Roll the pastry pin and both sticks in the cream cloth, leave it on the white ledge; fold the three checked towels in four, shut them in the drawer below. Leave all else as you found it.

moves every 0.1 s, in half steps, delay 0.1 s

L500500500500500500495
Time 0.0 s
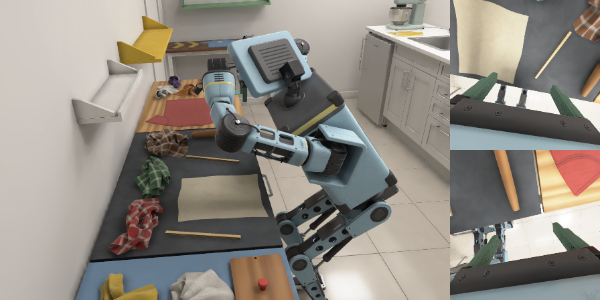C527 R517649681499600500493500600110e586603714 L490639583500600500493500600110e501619514

L498502488500502500500e502496486
L497504466500504500493e507488464
L493506446500504500500e513482442
L492510434500506500494e520482426
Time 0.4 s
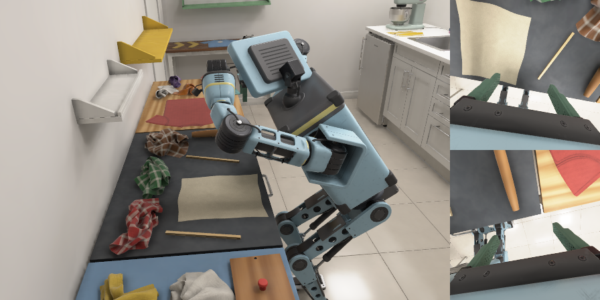C527 R517649681499600500493500600110e586603714 L490640576500600499496501600099e503617506

L490514424500506500500e530476415
L490518416500506500495e540472409
L490520410500506500500e538488413
L488522404500504500494e532516415
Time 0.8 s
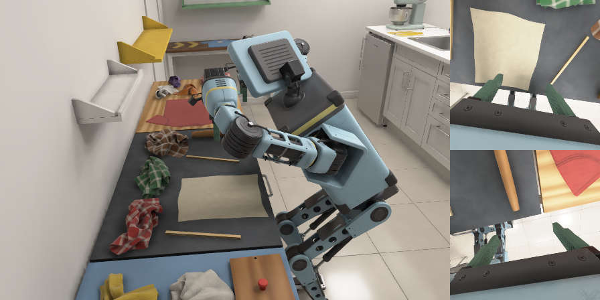C527 R517649681499600500493500600110e586603714 L487643558500600500501500600088e510612487

L486526400500504500500e530530419
L487528398500506500495e534534421
L488530400500506500500e536534429
L488532402498506500494e542528433
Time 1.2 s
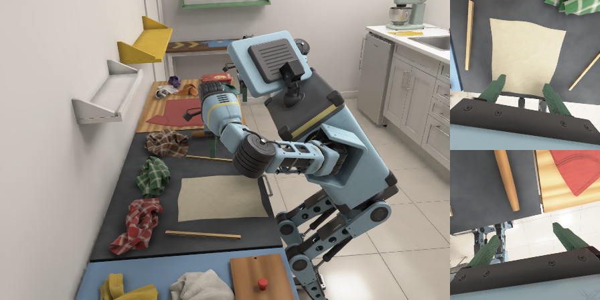C527 R517649681499600500493500600110e586603714 L484650535500600500505500600077e518620469

L488532406498504498500e544526439
L488534410500504500494e543528445
L490538414500506500500e541532451
L490542418498506500493e541532455
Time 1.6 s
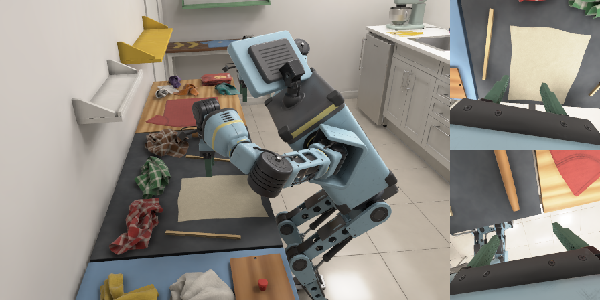C527 R517649681499600500493500600110e586603714 L481657515500600500509500600065e528626457

L490552420498506500500e539532461
L490562418500506500494e543536461
L492568418500506500500e545536463
L492568424498506500493
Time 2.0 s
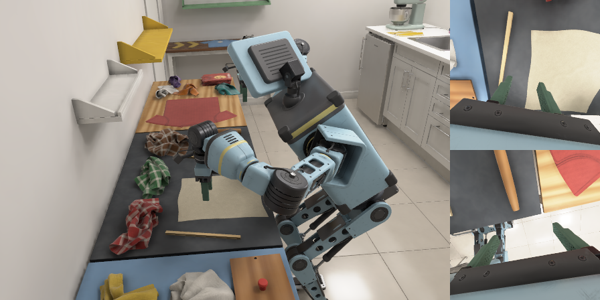C527 R517650681499600500493500600110e586603714 L479671497500600501513499599052e537634448

L494558438498506500500
L495546454500506500500
L497528472
L498512488
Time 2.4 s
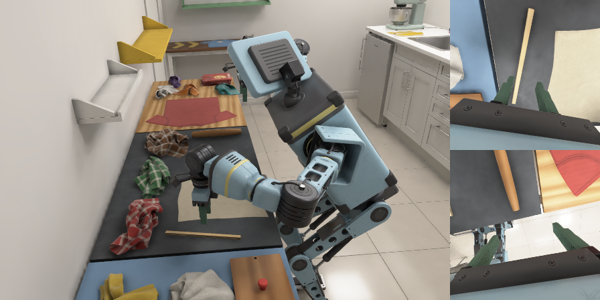C527 R517649681499600500493500600110e586603714 L477681486501600500517499598045e542639444

hold
hold
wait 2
R498502500498502500500
R496506502496504500500
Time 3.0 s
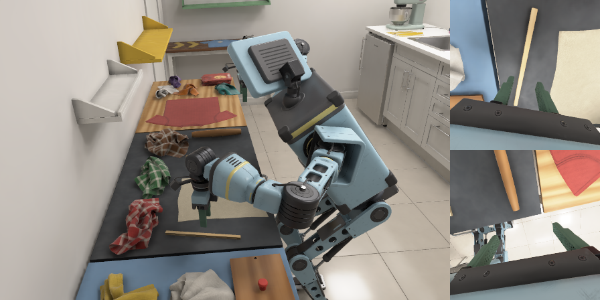C527 R517650681499600499493501600110e586603714 L477681486500600500517500599045e542639444

R494510504494506502500e496522514
R492514504490508502500e493534522
R490520502488510502500e489540524
R486524500486512502500e487546524
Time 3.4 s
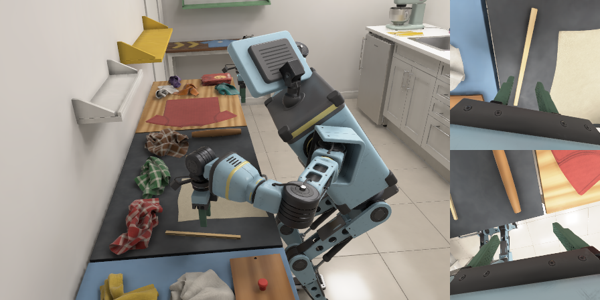C527 R515653681498600492499508600110e585609718 L477681486500600500517500599045e542639444

R482526498484512500500e481550524
R478530493484512500500e475556525
R474534487482514500500e469560523
R470536481482514498500e461568523
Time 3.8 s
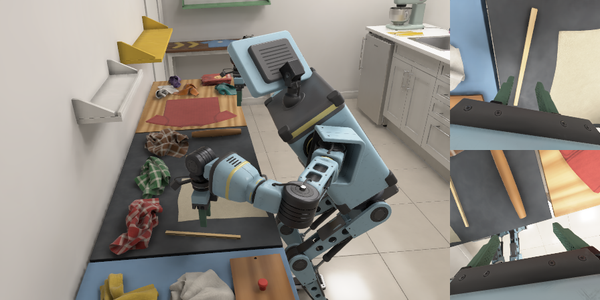C527 R510659680497598479509521597110e580622724 L477681486500600500517500599045e542639444

R465538475482512496500e450568519
R461538467482510494500e444566515
R461538457484508492500e436568510
R459536447486508492500e426562502
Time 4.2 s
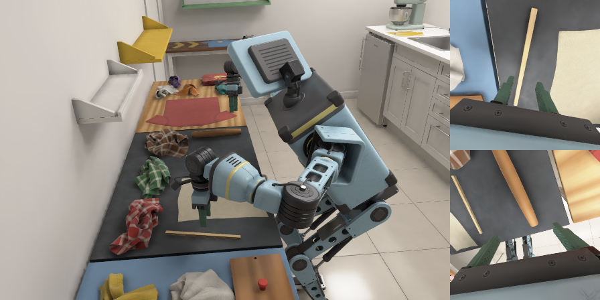C527 R502667673499594466519533592110e567637727 L477681486500600500517500599045e542639444

R458534439488506492500e420554494
R458530431492504490500 L500500500
R458526425496502490500e406538480
R460522419500500492500e413518474
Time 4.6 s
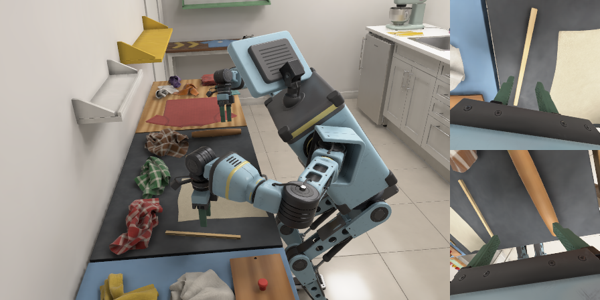C527 R493674659505592460524538589110e549649724 L477681486500600500517500599045e542639444

R462518411504500492500e401510462
R468516413506498494500e403506454
R474512417510498496500e413498452
R478508419512498498500e417490448
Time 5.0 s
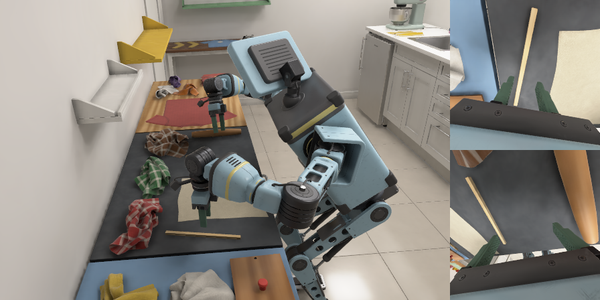C527 R486677640510593465525532591110e527650715 L477681486500600500517500599045e542639444

R482506424516498500500e421478442
R486506430518500500500e429472440
R488504436518500504500e441466445
R489504444518500506500e449464445
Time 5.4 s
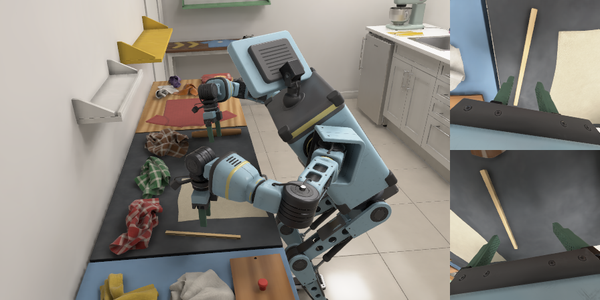C527 R482679624511597477525519595110e511644702 L477681486500600500517500599045e542639444

R491502452518500506500e455466445
R493502458518502508500e463466449
R495502466516502508500e471470455
R495500472514502508500e477470459
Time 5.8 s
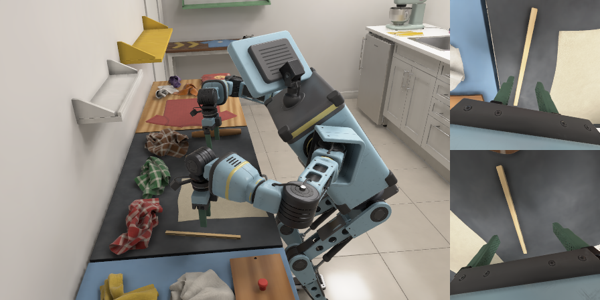C527 R481680614505599491525508597110e503636691 L477681486500600500517500599045e542639444

R495500478514502508500e483472468
R496500482510502506500e485478472
R496500488508500504500e491484478
R498500494e496490490
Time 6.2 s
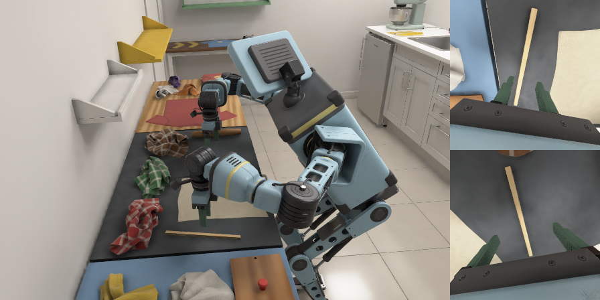C527 R480680610501600499526500597110e500631684 L477681486500600500517500599045e542639444

R500500498502500502500
hold
hold
hold
R498512498500500500483 L500510498500500500497
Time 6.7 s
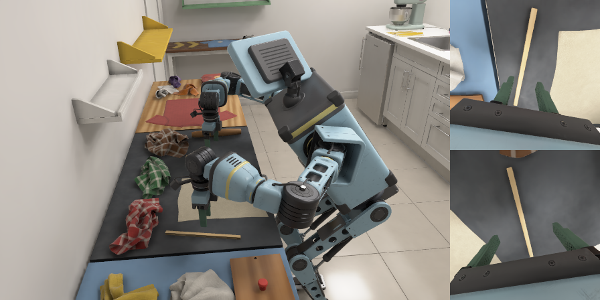C527 R480680610500600500526500597110e499631684 L477681486500600500517500599045e542639444

R498522498500502500465 L498520498500498500495
R500532498 L496528496
R500538498500500500467 L496534494500498500500
R500540498500500500500 L498536494500496502500
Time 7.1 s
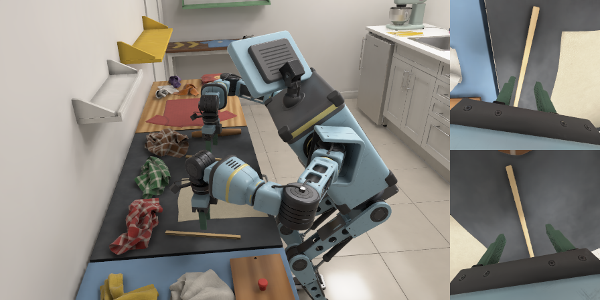C527 R480686610500600500527500596061e499634683 L477687485500600500516500599040e542641444

R500538496500502500479 L498534494500496502496
R500530496 L498528494
R498522498 L498520496500498500500
R500512500 L500510498
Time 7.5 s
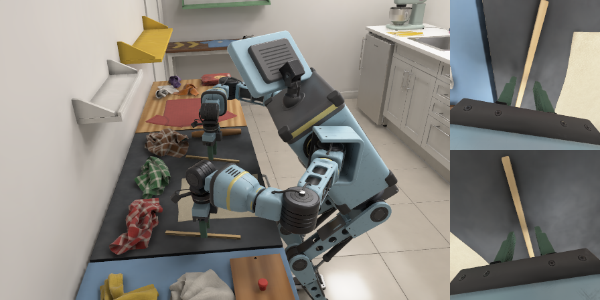C527 R480693609500600500527500596040e498638683 L476693484500600500514500599036e543643444

R500504500
hold
hold
R500502500 L500502502
R500504500 L500504502
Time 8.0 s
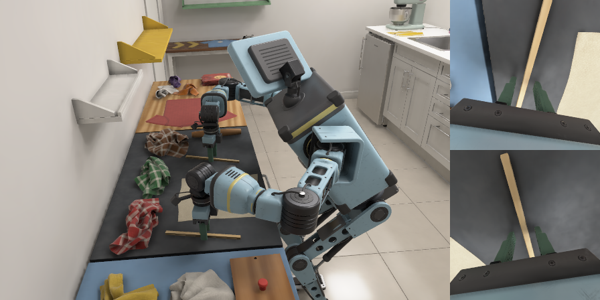C527 R479694609500600500527500596040e498638683 L476694484500600500513500599036e543643444

R500504500 L500506500
R500506500 L500506500
R500506500 L500506500
R500506502 L500506500
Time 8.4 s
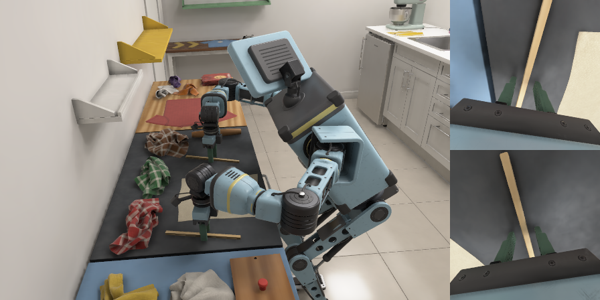C527 R479695609500600500527500596040e498639683 L476695484500600500513500599036e543644444

R500506502 L500506500
R500506500 L500506500
R500500500 L500500500
hold
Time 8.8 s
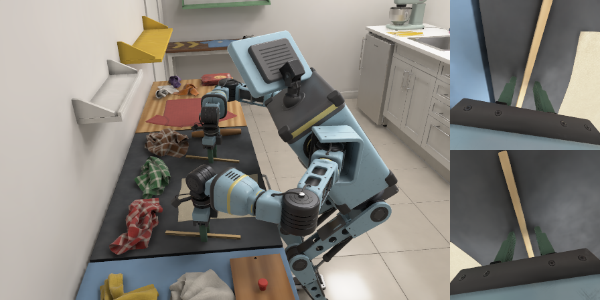C527 R479696609500600500527500596040e498639683 L476695484500600500513500599036e543644444

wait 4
R500500500500500500496 L500500500500500500496
R500498500
R500498500500500500496 L500498500500500500496
R500498500 L500498500500500500496
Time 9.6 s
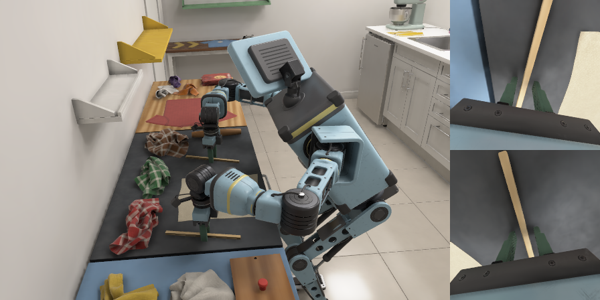C527 R479695609500600500527500596032e498639683 L476695484500600500513500599031e543644444

R500498500500500500496
L500500500500500500496
R500500500500500500496
L500500500500500500496
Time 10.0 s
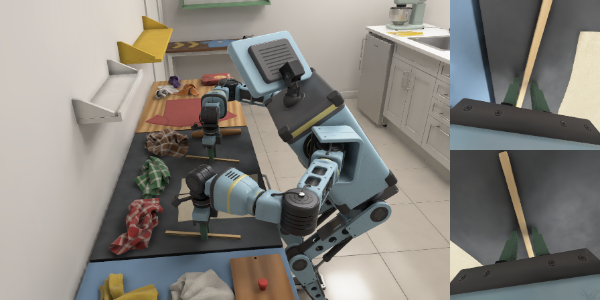C527 R479695609500600500527500596024e498639683 L476695484500600500513500599024e543644444

R500500500500500500496
L500500500500500500496
R500500500500500500496
L500500500500500500496
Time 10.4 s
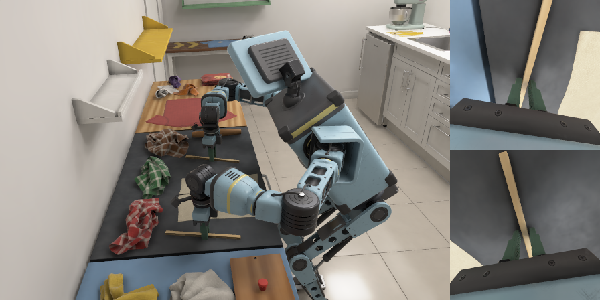C527 R479695609500600500527500596016e498639683 L476695484500600500513500599012e543644444

R500500500500500500496
hold
hold
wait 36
R500500500500500500497 L500500500500500500497
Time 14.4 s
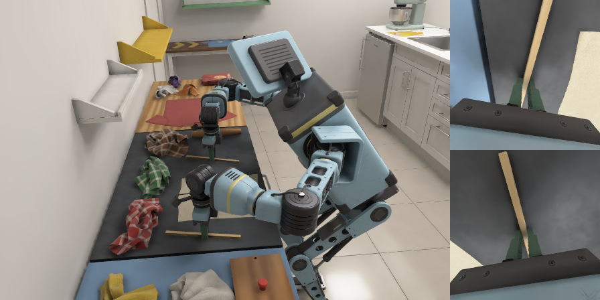C527 R479695609500600500527500596012e498639683 L476695484500600500513500599012e543644444

R500500500500500500497
R500500500500500500497 L500500500500500500497
hold
R500500500500500500497
hold
L500500500500500500497
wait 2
R502472486498496500500 L502472502500498500500
R507448472498492500500 L504444504500496500500
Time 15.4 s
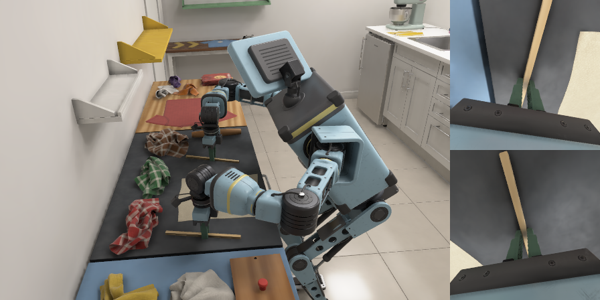C527 R480695609500600500527500596011e498638682 L476695484500600500513500599011e543643444

R509448462500490500500 L506442506500496500500
R509462456500490500500 L506458506498496500500
R509480448500490500500 L506474508500494500500
R511494442500488500500 L508488508500494498500
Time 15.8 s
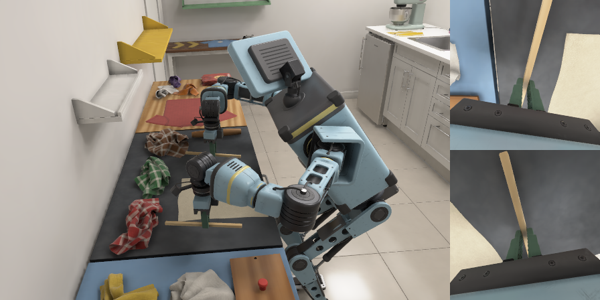C527 R481684600500600499520501598011e494634674 L477683485499600500510501599011e543640444

R512500436500488500500e482490438 L510494506500496498500
R512502430500490500500 L510494506500496500500
R512500426500490500500 L512494506500496500500
R512500424500488500500 L512496508500496500500
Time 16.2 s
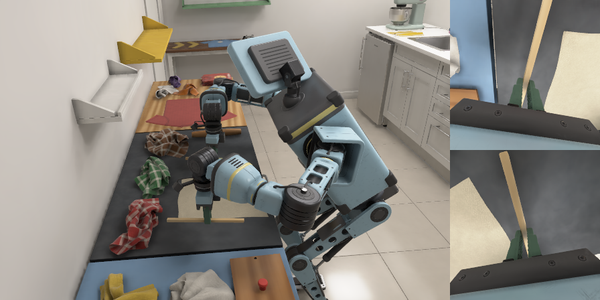C527 R484684583500600500510500599011e490633659 L480682487500600500506500600011e543640444

R512502424500488500500 L514498510500496500500
R514502426500488500500 L514498512500496500500
R512502430498488500500e500492434 L516496512500494500500
R510502434498490502500e502496434 L518498514
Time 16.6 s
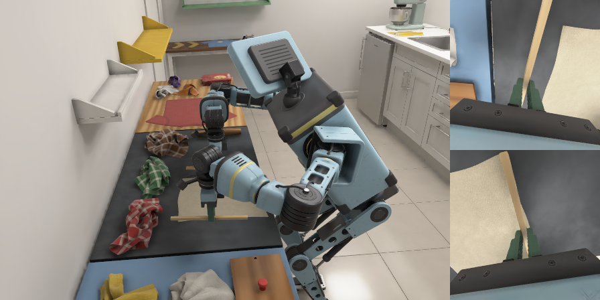C527 R487685569501600500502500600011e489632643 L483681489500600499503501600011e544640443

R510504438500490502500e503502440 L520500516502494500500e508496496
R509512446500490500500e505504448 L521500521502492500500
R507530456498492500500e503514458 L527498529500490500500e504492500
R507548466 L531502535500488500500e500504500
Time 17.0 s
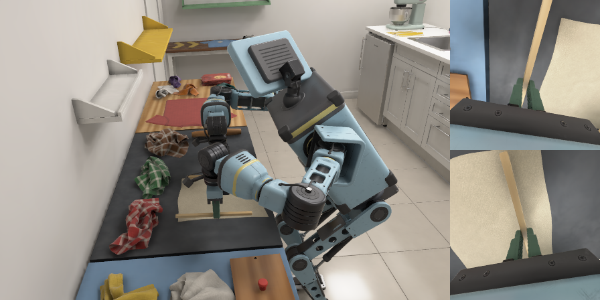C527 R488686556500600500494500600011e490634631 L487681493500600500497500600011e545638443

R504536480500498500500 L519500522
L504496508500498500500
hold
hold
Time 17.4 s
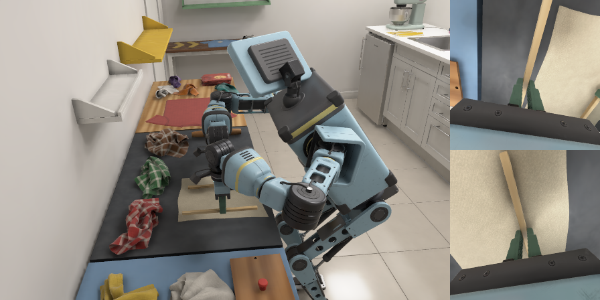C527 R489692552500600500493500600011e490636629 L491681497500600500493500600011e545639443

hold
R500504500
R500508500
R498508502
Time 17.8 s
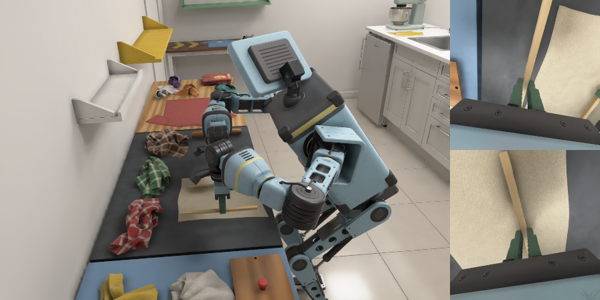C527 R489693552500600500493500600011e490637629 L491681497500600500493500600011e545639443

R498508502
R500508500
R500508500
R500508500
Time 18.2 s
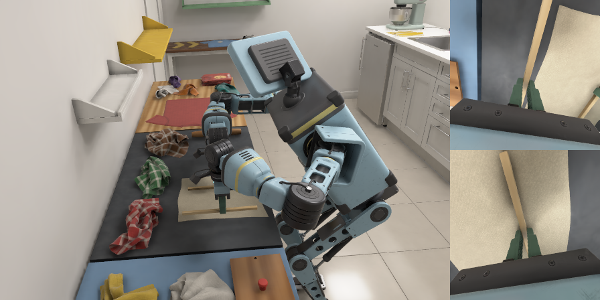C527 R489695552500600500493500600011e490638629 L491681497500600500493500600011e545639443

R500500500
hold
hold
hold
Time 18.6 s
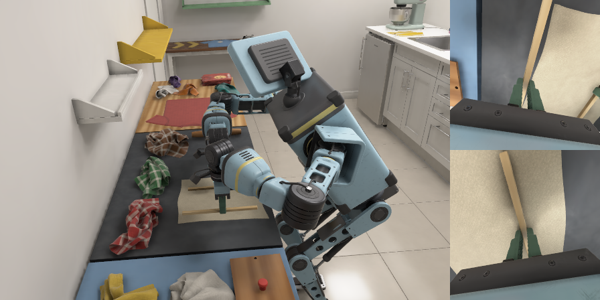C527 R489695552500600500493500600011e490638629 L491681497500600500493500600011e545639443

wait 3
R500494500
R500490498500502500500
R500490496
R500492496500502500500
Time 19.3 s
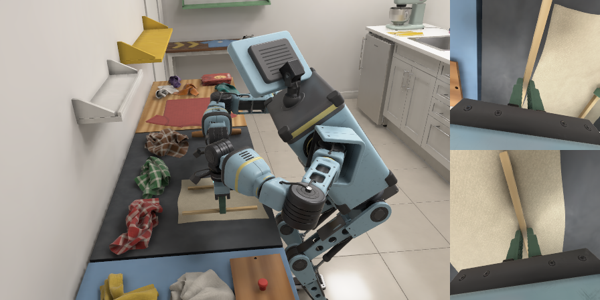C527 R489693552500600500494500600011e490637628 L491681497500600500493500600011e545639443

R500496492500504500500
R500500488
R500502488500502500500
R500504492500504500500
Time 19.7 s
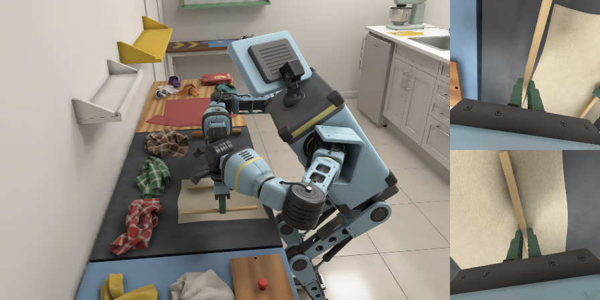C527 R489693550500600500496500600011e490637626 L491681497500600500493500600011e545639443

R500508496
R500510498
R500508500
hold
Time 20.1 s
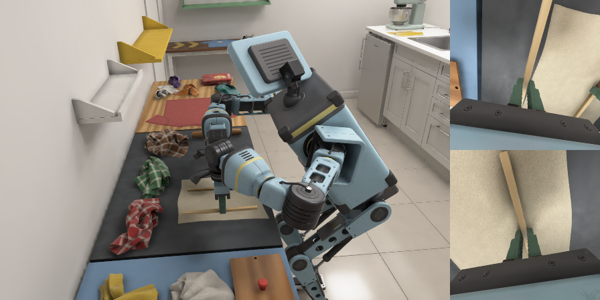C527 R489695549500600500498500600011e490638626 L491681497500600500493500600011e545639443

hold
hold
R500500500500500500513
hold
hold
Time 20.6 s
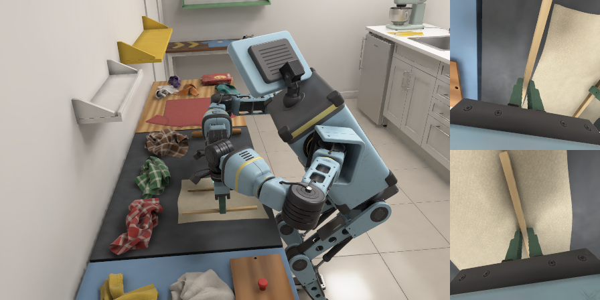C527 R489695549500600500497500600024e490638626 L491681497500600500493500600011e545639443

hold
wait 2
R498460502502500500513
R498426506502498502518
R500430512 L502500502
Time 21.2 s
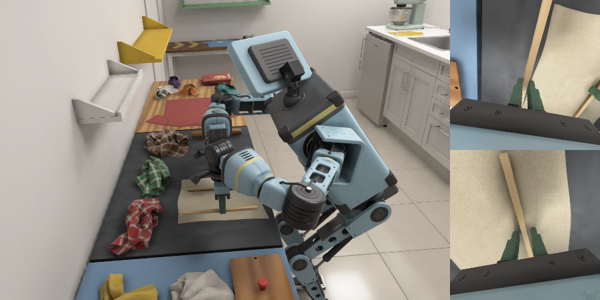C527 R489689549500600500497500600037e491634626 L491681497500600500493500600011e545639443

R500454520500498500503e500470520 L500500506
R497468536 L500500512
R497472552500500498503 L500498516
R496474568 L499498522500502500500
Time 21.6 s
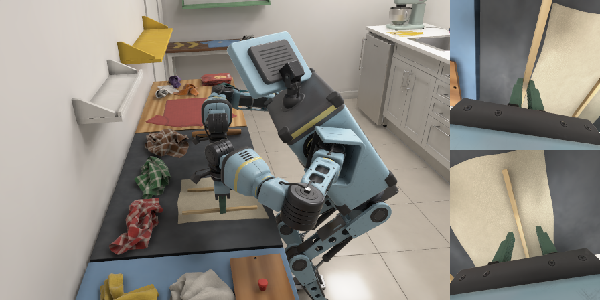C527 R488679556499600500496500600048e490629634 L491681499500600500493500600011e543639444

R496478582500500500503 L499500524
R494482592 L497500528
R494482596500500498503e506494596 L497500532
R495486602e514490598 L499500534
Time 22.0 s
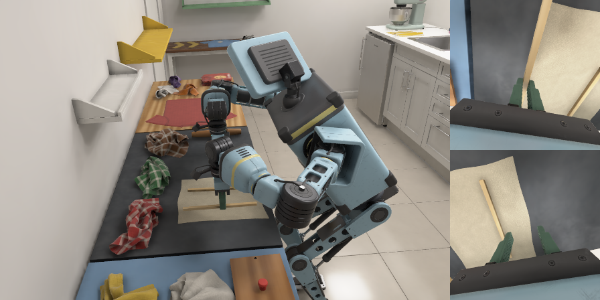C527 R487674574499600500496500600054e490628653 L491681505500600500494500600011e539638446

R495488606502498498503e520496601 L499500534
R495490606 L499502534502502500500
R493490604500500500503 L497498534
R496494600500500500500 L497500534
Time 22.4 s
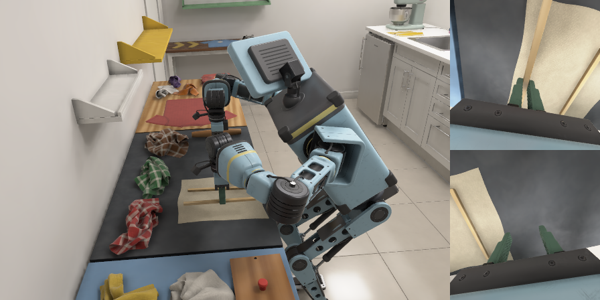C527 R486671598500600500495500600060e496629676 L491681512500600500495500600011e534638449

R496498596 L497500534
R496500592 L497500534e476490519
R496500592502500498505 L499500534e475490521
R496500598 L499502538500502500500e473490523
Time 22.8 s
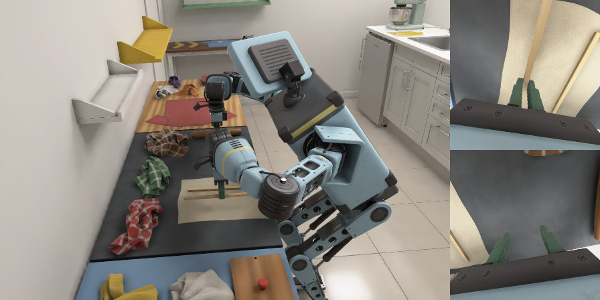C527 R486671619499600500495500600065e506632694 L490681520500600500495500600011e528636454

R496502600 L497504540e471494525
R495504602 L497502542
R495504602500500498505 L497504542
R496506598 L497504542500502500500
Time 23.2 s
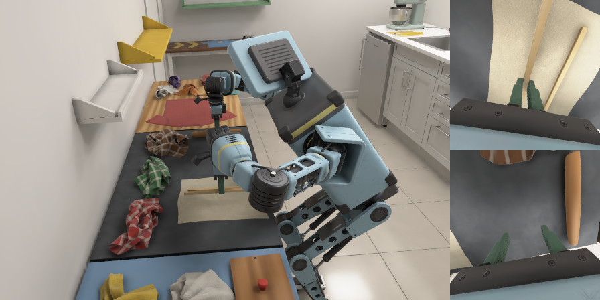C527 R485672641500600500495500600070e520636709 L490682529500600500496500600011e522635460

R496506592 L497506540
R496508584e555510537 L497508536
R496508574500500500505e551508529 L497508532
R497510560e539508521 L499510528502502500500
